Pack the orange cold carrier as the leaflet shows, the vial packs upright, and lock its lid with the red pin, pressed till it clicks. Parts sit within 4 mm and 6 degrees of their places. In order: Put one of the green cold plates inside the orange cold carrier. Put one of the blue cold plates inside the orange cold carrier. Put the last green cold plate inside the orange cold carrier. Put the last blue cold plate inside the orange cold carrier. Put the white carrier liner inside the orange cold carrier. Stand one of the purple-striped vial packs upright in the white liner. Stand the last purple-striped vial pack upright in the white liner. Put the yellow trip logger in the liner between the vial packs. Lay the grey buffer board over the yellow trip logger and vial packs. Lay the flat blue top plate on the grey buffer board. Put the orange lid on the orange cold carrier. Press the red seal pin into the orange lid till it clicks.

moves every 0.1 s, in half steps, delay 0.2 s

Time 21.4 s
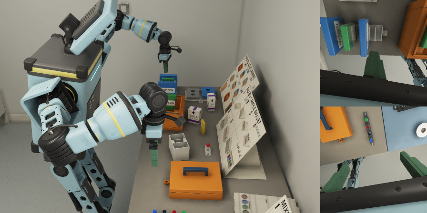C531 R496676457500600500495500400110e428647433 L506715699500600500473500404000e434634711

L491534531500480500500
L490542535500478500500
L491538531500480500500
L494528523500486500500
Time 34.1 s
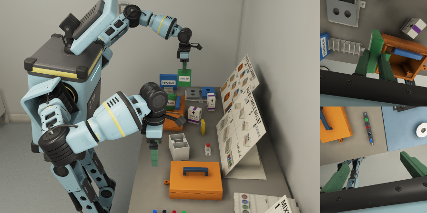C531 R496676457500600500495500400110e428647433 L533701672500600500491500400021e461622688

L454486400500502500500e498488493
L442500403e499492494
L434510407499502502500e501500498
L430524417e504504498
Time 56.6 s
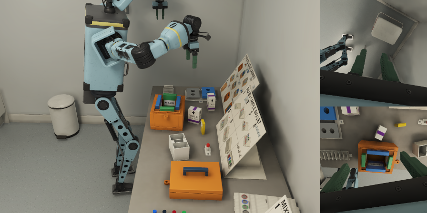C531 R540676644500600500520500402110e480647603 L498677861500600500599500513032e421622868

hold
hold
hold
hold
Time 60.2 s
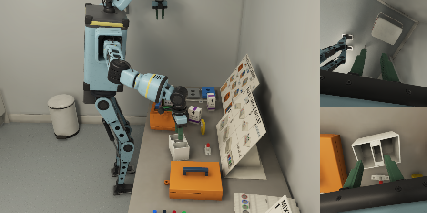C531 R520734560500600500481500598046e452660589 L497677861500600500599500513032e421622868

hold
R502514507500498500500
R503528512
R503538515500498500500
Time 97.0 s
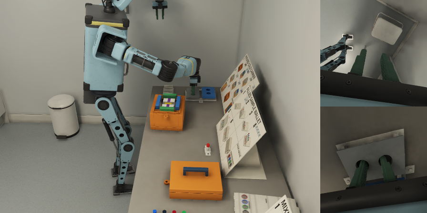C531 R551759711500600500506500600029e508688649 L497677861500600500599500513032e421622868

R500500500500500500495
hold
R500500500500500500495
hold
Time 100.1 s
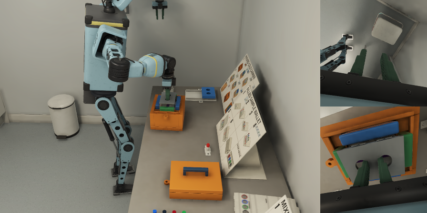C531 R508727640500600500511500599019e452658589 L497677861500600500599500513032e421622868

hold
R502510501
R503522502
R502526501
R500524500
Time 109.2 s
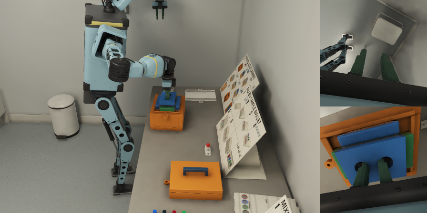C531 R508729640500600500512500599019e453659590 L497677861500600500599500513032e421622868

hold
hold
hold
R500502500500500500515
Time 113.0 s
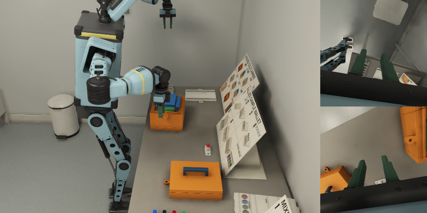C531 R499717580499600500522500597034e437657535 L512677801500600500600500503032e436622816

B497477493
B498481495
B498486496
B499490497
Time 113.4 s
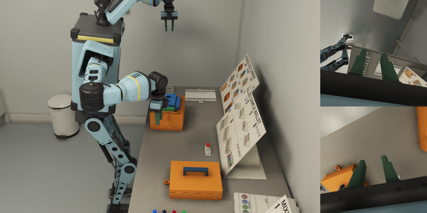C531 R496717566499600500525500597034e433657523 L514677786500600500600500500032e439622804

B499494498
hold
hold
hold
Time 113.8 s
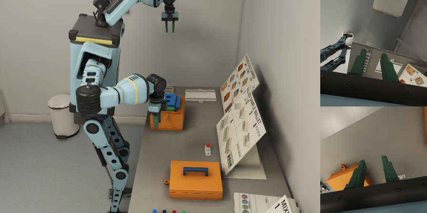C531 R495717560499600500526500597034e431657518 L515677781500600500600500499032e440622799

R518496494500498500510
R539494483
R562492470500496500500
R578490460500492500500
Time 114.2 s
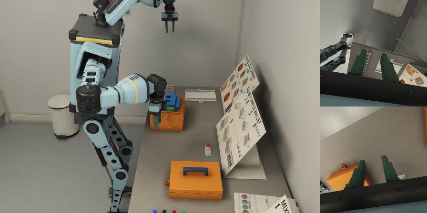C531 R496717560499600500525500597038e432657518 L515677781500600500600500499032e440622799

R585490450500492500500
R582494445498492499500
R578498437498492499500
R573502430498492499500
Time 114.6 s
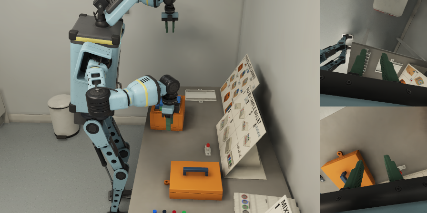C531 R509715553499600501521500598044e442661520 L515677781500600500600500499032e440622799

R568508424498492499500
R560512420498492499500
R553516417498492499500
R547518412498492499500
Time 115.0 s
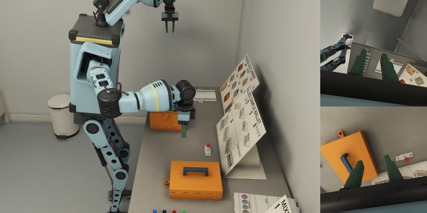C531 R527715537499600500515500599044e452664523 L515677781500600500600500499032e440622799

R539522411498492499500
R532524418498492499500
R522520436
R515512456498496499500
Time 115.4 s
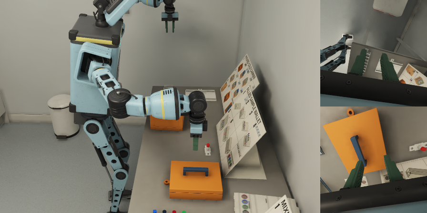C531 R537719519499600500509500600044e461667527 L515677781500600500600500499032e440622799

R506504477
hold
hold
R500502500
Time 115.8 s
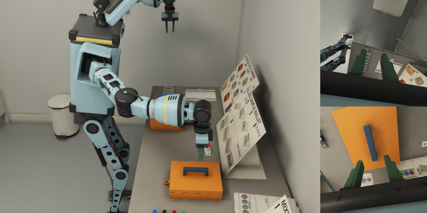C531 R541722509500600500506500600044e467668530 L515677781500600500600500499032e440622799

R500504500
R496518499
R490534500
R486548499
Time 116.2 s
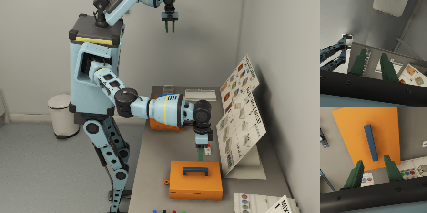C531 R541722509500600500506500600044e467668530 L515677781500600500600500499032e440622799

R484556498e483508492
R486556499
R490550500
R494542501
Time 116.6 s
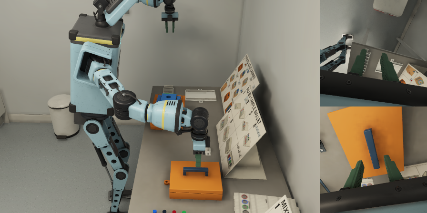C531 R538732509500600500506500600044e464670529 L515677781500600500600500499032e440622799

R497538500
R500532500
R500528500
hold
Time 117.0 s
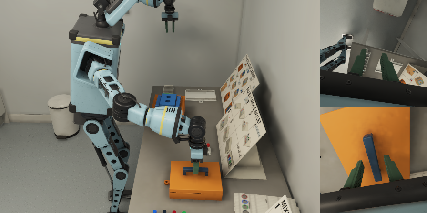C531 R536741509500600500506500600044e463673529 L515677781500600500600500499032e440622799

R500504500
hold
R500500500500500500460
R500500500500500500460
R500500500500500500460
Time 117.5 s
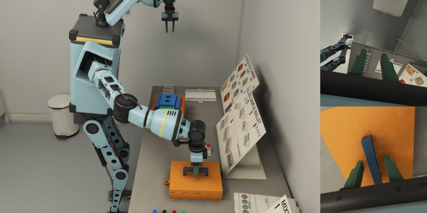C531 R536745509500600500506500600044e464674529 L515677781500600500600500499032e440622799

R500500500500500500471
hold
hold
hold
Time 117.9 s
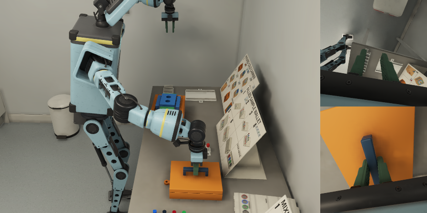C531 R536745509500600500506500600017e464674529 L515677781500600500600500499032e440622799

hold
R499478502
R498452506500498500500
R495434529500490500500
R488432560500482500500
R483440583500474500500
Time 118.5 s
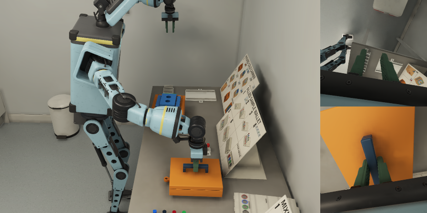C531 R536739510500600500504500600017e463673528 L515677781500600500600500499032e440622799

R480448594500468500500
R477456599500468500500
R479456601502468501500
R479456604502466501500
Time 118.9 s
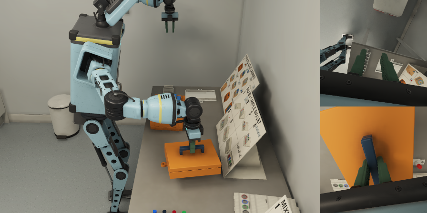C531 R532727527500600499484501599017e456668525 L515677781500600500600500499032e440622799

R479454604501466498500
R479454604501468498500
R478456602502468501500
R479456604502466501500
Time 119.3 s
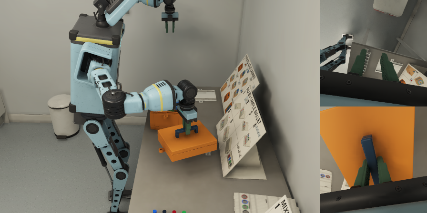C531 R528717549501600499461501592017e455666524 L515677781500600500600500499032e440622799

R481456602502466501500e536494516
R479456601500468500500e542492521
R478456602500468500500e549494526
R478458602502466501500
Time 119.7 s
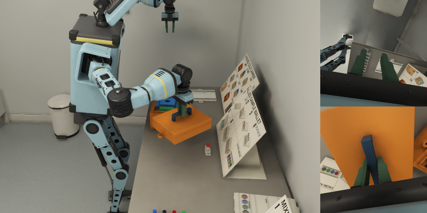C531 R523708571500600500440500580017e460665526 L515677781500600500600500499032e440622799

R478464602502466501500
R477476607500466500500
R477486609500464500500e564492551
R476494611500464500500e563484555
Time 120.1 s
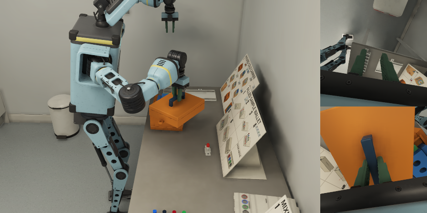C531 R519700592500600500422500562017e471665533 L515677781500600500600500499032e440622799

R477498609500464500500e562476560
R476502611502464501500e562476567
R477502609502464501500e560484576
R478508605500466500500
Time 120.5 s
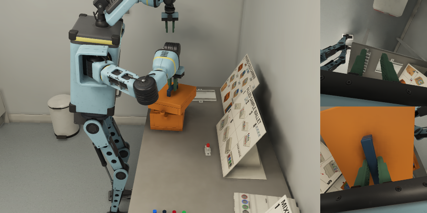C531 R514699616500600499408500539017e485662544 L515677781500600500600500499032e440622799

R480520596500470500500
R484526572501478498500
R491526544503486500500
R496516518502492501500
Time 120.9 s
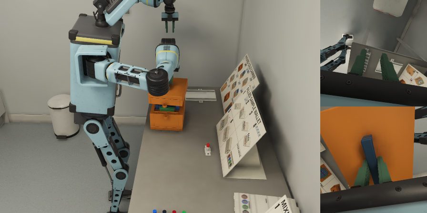C531 R509702637500600499401500516017e497661561 L515677781500600500600500499032e440622799

R499506504500498500500
hold
R498498499
R498500499
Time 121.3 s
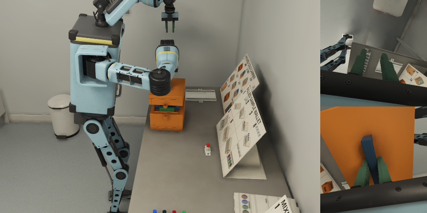C531 R509705641500600500401500512017e500663566 L515677781500600500600500499032e440622799

R500512497497500498500
R498526496495498496500
R494538501494498495500
R493542505494500495500
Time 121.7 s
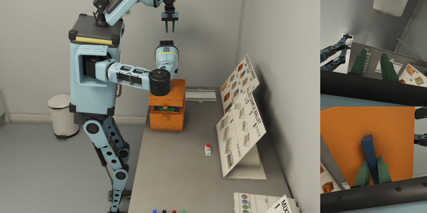C531 R509707641501600498401502512017e500664566 L515677781500600500600500499032e440622799

R495534506
R499522502
R502510497
R506504492
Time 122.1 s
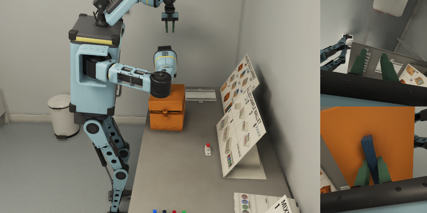C531 R507715641504600495401504511017e500667568 L515677781500600500600500499032e440622799

R507500491
R506500492502500501500
R505504494503500502500
R506506492505500504500
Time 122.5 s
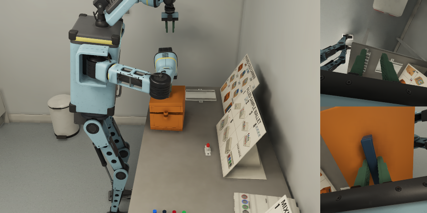C531 R509716640504600496401504511017e500668566 L515677781500600500600500499032e440622799

R504508495505500504500
R503508500502500504500
R502508501
R499506502
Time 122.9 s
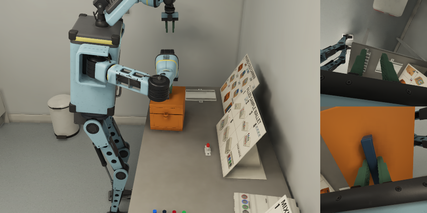C531 R509718639500600500401500511017e498670564 L515677781500600500600500499032e440622799

R499504502
hold
hold
R500498500
hold
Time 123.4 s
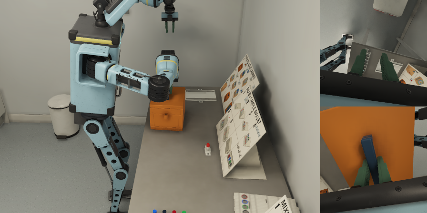C531 R509719640499600500401499511017e498670564 L515677781500600500600500499032e440622799

hold
hold
R500500500500500500519
hold
hold
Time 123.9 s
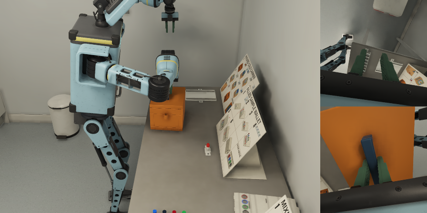C531 R509719640499600499401500511017e498670564 L515677781500600500600500499032e440622799

hold
R500494500
R500474500
R501452496500502500500
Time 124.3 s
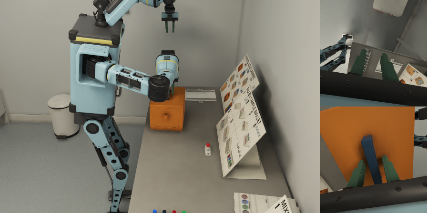C531 R509719640499600500401499511036e498670564 L515677781500600500600500499032e440622799

R510436485500508500500
R522436466500518500500
R543460439500534500500
R556488419500544500500
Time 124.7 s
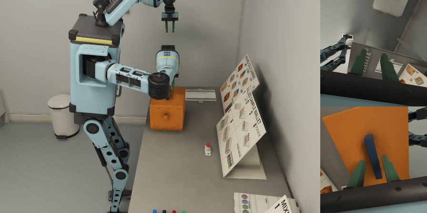C531 R510710638500600500401500514036e498666563 L515677781500600500600500499032e440622799

R562508412500548500500
R562516412500548500500
R560526415500546500500
R557532418500544500500
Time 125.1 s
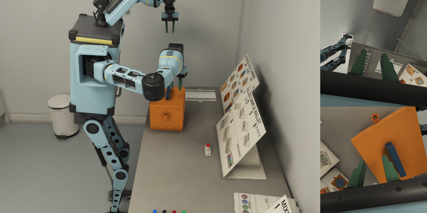C531 R521705623500600500409500542036e492664553 L515677781500600500600500499032e440622799

R557538418500544500500
R556544419498544499500
R554552423498542499500
R551558428500540500500e486512489
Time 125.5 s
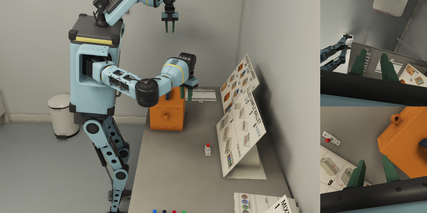C531 R533712605499600500428499570036e486666545 L515677781500600500600500499032e440622799

R550562430501540498500
R550564430500540497500
R547568430498538499500
R549566432498536499500
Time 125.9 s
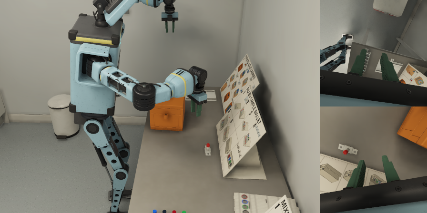C531 R544724589499600501453499588036e483669543 L515677781500600500600500499032e440621799

R548562433500536500500
R540554443500532500500
R531542458498524499500
R520526475498516499500
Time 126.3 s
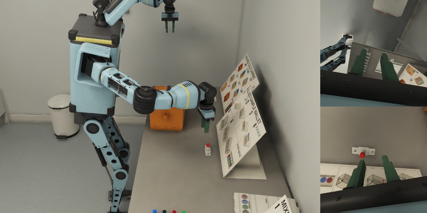C531 R553736576500600500476500597036e484674545 L515677781500600500600500499032e440621798

R509512489
hold
hold
R496514499
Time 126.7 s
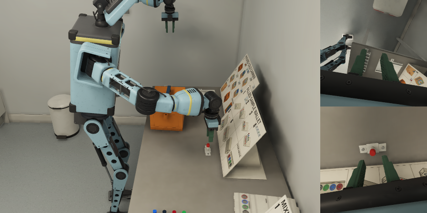C531 R559744567500600500492500600036e486677548 L515677781500600500600500499032e440621798

R492530497
R491538498
R494536498
R497532500
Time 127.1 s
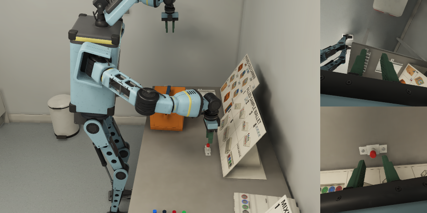C531 R558747567500600500492500600036e485678548 L515677781500600500600500499032e440621799

R499526502
R500514500
R500504500
hold
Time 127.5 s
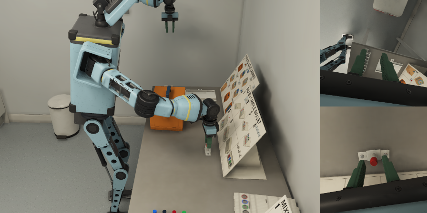C531 R557754567500600500492500600036e485681549 L515677781500600500600500499032e440621799

R500500500501500498464
hold
hold
hold
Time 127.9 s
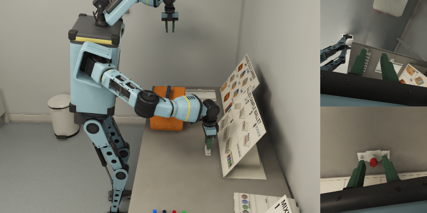C531 R557754567500600500492500600031e485681549 L515677781500600500600500499032e440621798

hold
hold
R500476500
R499450502
R492428507500494500500
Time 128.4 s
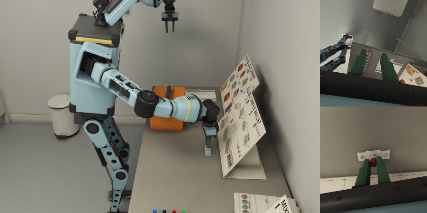C531 R557754567501600500492500600014e485681548 L515677781500600500600500499032e440621799

R476420514499482502500
R452424528499464502500
R428438543500446500500
R415448550502438501500
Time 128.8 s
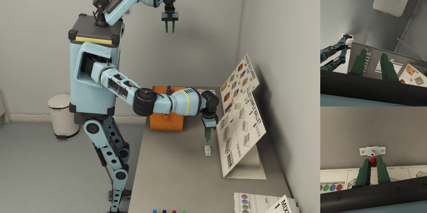C531 R555741568501600500486500599014e483676544 L515677781500600500600500499032e440621798

R409452553500434503500
R409458553499432502500
R411464555499432502500e473478476
R411468555502434501500
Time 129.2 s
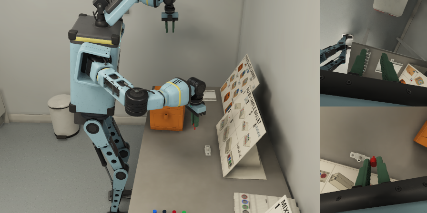C531 R538729578501600500446500584014e474671536 L515677781500600500600500499032e440621798

R411472555500434503500
R411480552499434502500
R416484551500436500500
R435490540502450501500
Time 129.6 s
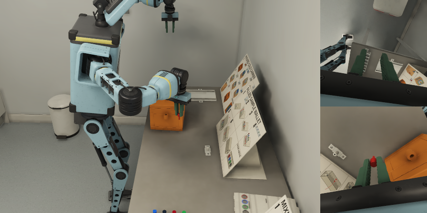C531 R519722590500600500413501549014e469667532 L515677781500600500600500499032e440621799

R456494526500468503500
R479498514500484503500
R493500505
hold
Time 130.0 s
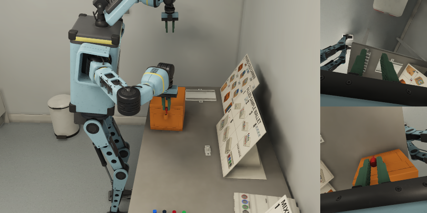C531 R505719598500600500401500514014e468667531 L515677781500600500600500499032e440621799

hold
R502502517
R503504535
R504506544
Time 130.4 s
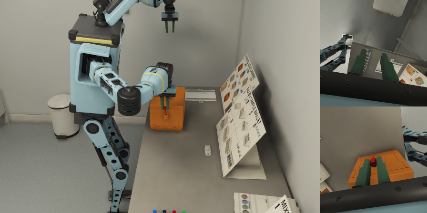C531 R504719599500600500401500512014e468667531 L515677781500600500600500499032e440621799

R502506542
R502514530500498500500
R500524513
R500532503
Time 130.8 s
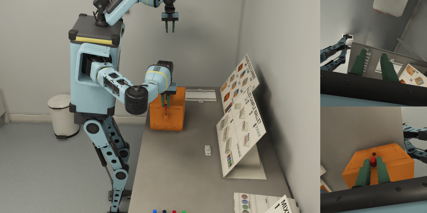C531 R505720608500600500401500512014e475669536 L515677781500600500600500499032e440621799

R500534500e498506499
R500530500
R501524498
R501518498
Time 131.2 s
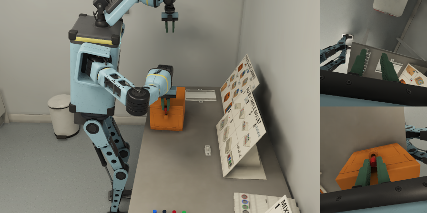C531 R505727609499600500401499511014e477671537 L515677781500600500600500499032e440621799

R500518500
R500522500
R500522500
R500522500
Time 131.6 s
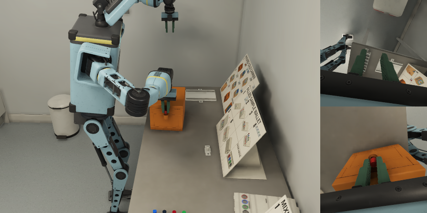C531 R505731609500600500401500511014e476672537 L515677781500600500600500499032e440622799

R500526500
hold
hold
R500506500
